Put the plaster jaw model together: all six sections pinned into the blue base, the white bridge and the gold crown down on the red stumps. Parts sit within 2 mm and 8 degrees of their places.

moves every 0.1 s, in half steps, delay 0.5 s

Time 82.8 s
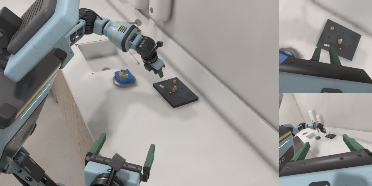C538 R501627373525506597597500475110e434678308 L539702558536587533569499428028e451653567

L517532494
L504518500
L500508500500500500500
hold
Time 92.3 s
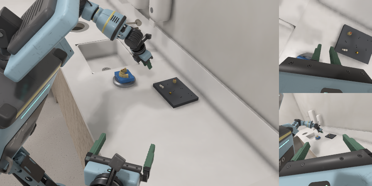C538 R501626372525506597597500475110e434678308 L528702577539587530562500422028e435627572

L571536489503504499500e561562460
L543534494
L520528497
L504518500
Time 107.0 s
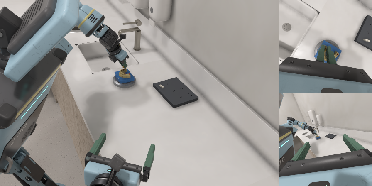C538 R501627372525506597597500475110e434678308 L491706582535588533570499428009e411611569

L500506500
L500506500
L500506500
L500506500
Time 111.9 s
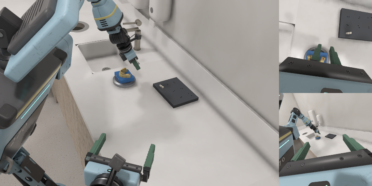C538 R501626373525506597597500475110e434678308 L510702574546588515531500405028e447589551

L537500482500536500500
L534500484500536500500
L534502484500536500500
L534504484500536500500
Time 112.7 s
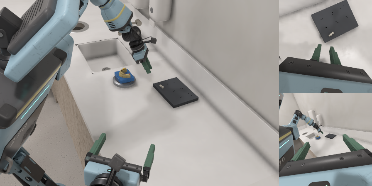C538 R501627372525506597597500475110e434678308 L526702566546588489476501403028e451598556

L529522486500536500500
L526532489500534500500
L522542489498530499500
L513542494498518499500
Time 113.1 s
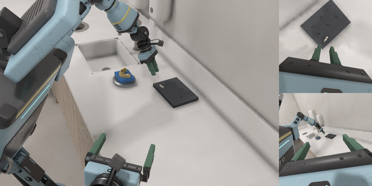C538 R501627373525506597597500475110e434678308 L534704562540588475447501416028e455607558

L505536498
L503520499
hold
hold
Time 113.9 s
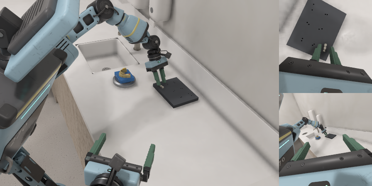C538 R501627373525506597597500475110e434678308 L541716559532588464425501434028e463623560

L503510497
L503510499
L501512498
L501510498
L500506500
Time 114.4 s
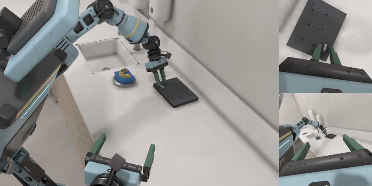C538 R501627372525506597597500475110e434678308 L541717558532588464425501434028e464624560

hold
hold
L500500500500498500472
hold
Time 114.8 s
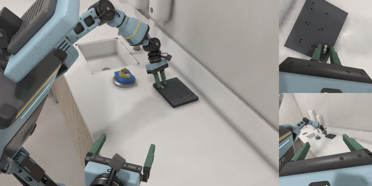C538 R501627373525506597597500475110e434678308 L542719557532588464425501434028e464625559

hold
hold
hold
L500496500
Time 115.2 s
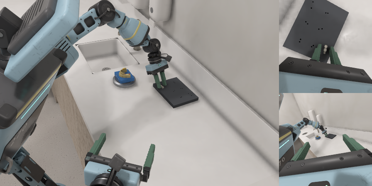C538 R501627372525506597597500475110e434678308 L542719558532588465425501434020e464626559

L500492500
L500486500
L498484499
L500488500
L500496500
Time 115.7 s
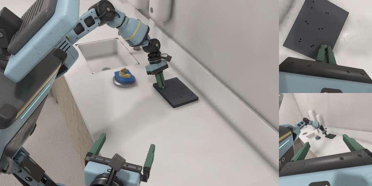C538 R501627372525506597597500475110e434678308 L542719558532588465425501433008e464625560

hold
hold
L500482500
L498464499500496500500e491468496
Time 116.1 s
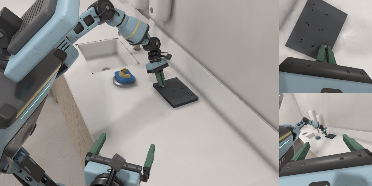C538 R501627372525506597597500475110e434678308 L541716558532588465425501433008e463623560

L491446501500486500500e485446494
L483438504500474500500e472432493
L476438508500468500500
L463448511500466500500
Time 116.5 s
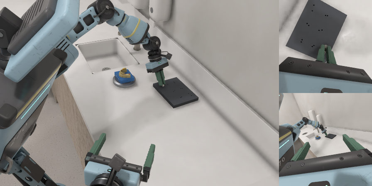C538 R501627373525506597597500475110e434678308 L542714558533588465426501433008e463622560

L452458513500464500500
L445470515499464502500
L440480515499464502500
L438488516500464500500
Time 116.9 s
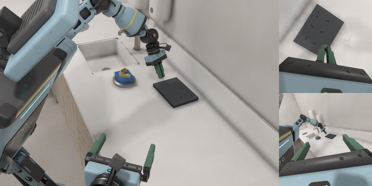C538 R501627372525506597597500475110e433678308 L537701559539588472441501420008e457609558

L436494515500464500500
L436498515499464502500
L435500517499464502500
L435502517500464500500
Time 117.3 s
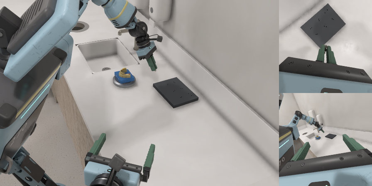C538 R501627372525506597597500475110e434678308 L525695563545588484465500406008e448595556

L433508517500464500500
L434518515499468502500
L451534511501480503500
L467546506502490501500
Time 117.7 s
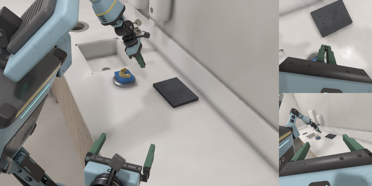C538 R501627372525506597597500475110e434678308 L512694566548588495489500401008e439588553

L483546504
L495534502
L500516500500500500500
hold
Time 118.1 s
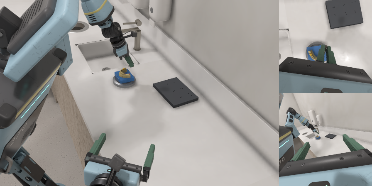C538 R501626372525506597597500475110e434678308 L499698570547588505512500401008e433586554

hold
L500500500
hold
L500504500
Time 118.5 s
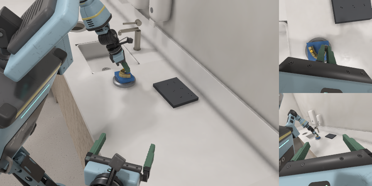C538 R501627373525506597597500475110e434678308 L497706570547588507513500401008e433591558

L503506499
L503508499
L500508500498500499500
L500508500
L500508500
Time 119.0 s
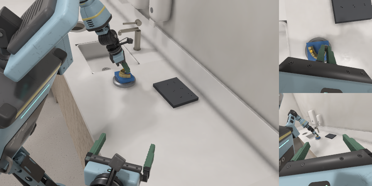C538 R501627372525506597597500475110e434678308 L497706570547588506513500401008e433592558

L500506500
L500506500
L500506500
L500506500
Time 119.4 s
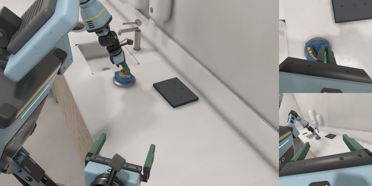C538 R501627373525506597597500475110e434678308 L497708570548588506513499401008e433593559

hold
hold
hold
L500502500500500500510
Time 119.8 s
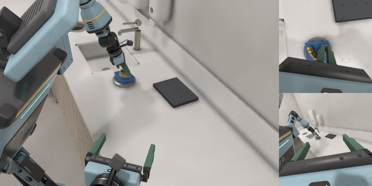C538 R501627372525506597597500475110e434678308 L497709570548588506513499401008e433595560

L500502500500500500508
hold
hold
L500492500
L500480500
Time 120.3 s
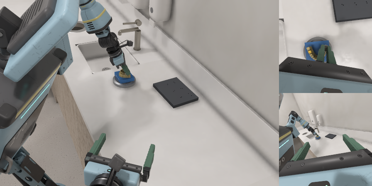C538 R501627372525506597597500475110e434678308 L497709570548588506513499401014e433595560

L497460497500500500540
L493440491500500500540
L484430481500500500540
L475428471500500500540
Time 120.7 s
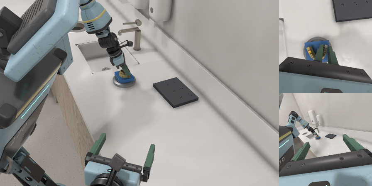C538 R501627373525506597597500475110e434678308 L497709570548588506513499401016e433594560

L473440470500500500540
L479460477500500500540
L488480487500500500534
L495494496
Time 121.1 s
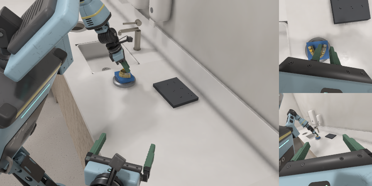C538 R501627373525506597597500475110e434678308 L496699569548588506513500401040e429584553

hold
hold
hold
hold
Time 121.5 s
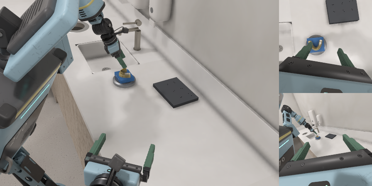C538 R501627372525506597597500475110e434678308 L490688563548588506513500401098e423576545

hold
hold
hold
hold
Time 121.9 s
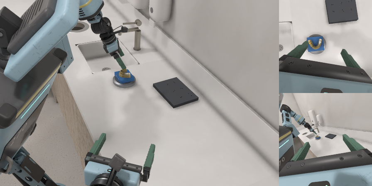C538 R501627372525506597597500475110e434678308 L490688563548588506513500401110e423576545

hold
hold
hold
hold
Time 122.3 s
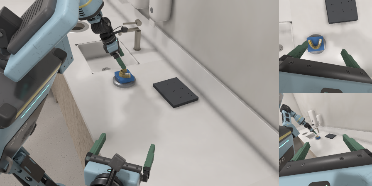C538 R501627373525506597597500475110e434678308 L490688563548588506513500401110e423576545

hold
hold
hold
hold
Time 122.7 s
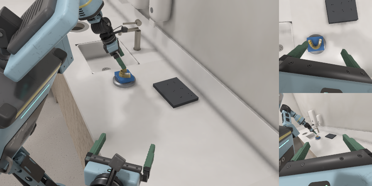C538 R501627372525506597597500475110e434678308 L490688563548588506513500401110e423576545

done
